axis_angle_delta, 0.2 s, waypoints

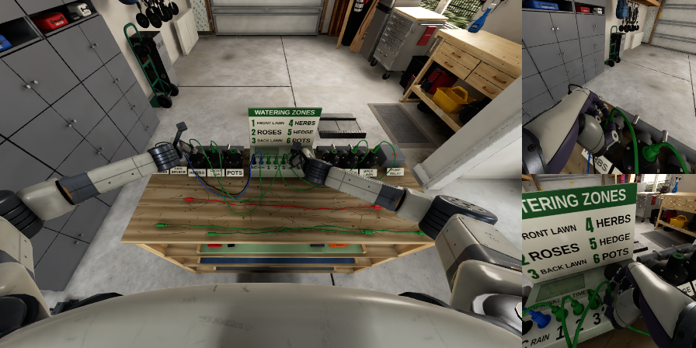R 624 -129 949, 38 52 -76, 82 -57 2, 1, tips 20 36 106, 18 60 109, 7 44 64, -10 42 57, -22 42 51. L 647 286 999, 52 -38 -77, -62 -78 -3, 1, tips 20 -35 107, 18 -59 108, 7 -44 64, -10 -43 57, -22 -41 51. Base. Head 0 53. Camera 120 -1 1518, 60 0 -80, 0 -100 0

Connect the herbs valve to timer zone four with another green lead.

right position: 0.2 0.0 -0.5; rotation: -0.21 0.96 -0.17 0.5; gripper: 0.4; thumb: -0.2 -0.5 0.1; index: -0.1 0.2 -0.1; middle: 0.0 0.0 0.8; ring: 0.0 -0.1 0.7; little: 0.1 -0.2 0.7
left position: 0.2 0.0 -0.6; rotation: 0.28 0.96 0.02 0.9; gripper: 0.5; thumb: -0.2 0.4 0.1; index: 0.0 -0.4 0.0; middle: 0.0 0.0 0.9; ring: 0.0 0.3 0.8; little: 0.1 0.1 0.6
